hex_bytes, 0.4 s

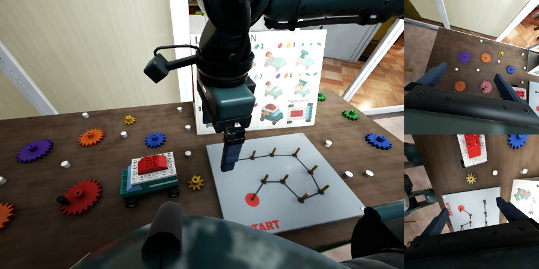R 26 222 206, 0 100 0, -25 -1 97, 109. L -453 59 186, -10 83 55, 99 1 17, 110. Base. Head -10 46. Camera 399, 0 72 70, 100 0 0

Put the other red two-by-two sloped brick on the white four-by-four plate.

done
